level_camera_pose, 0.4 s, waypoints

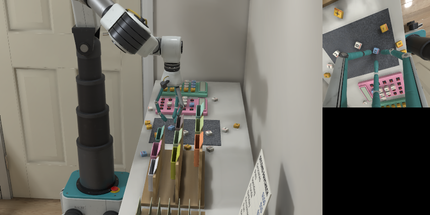R 38 804 1676, 0 100 0, -60 0 80, 34, tips 0 -24 199, 20 12 200, -20 12 199. Base. Camera 853, 0 41 91, 100 0 0
R510701669500600500440500580034t500500500i500500500m500500500 B500500500

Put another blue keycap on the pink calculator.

R509709668500600500442500581034
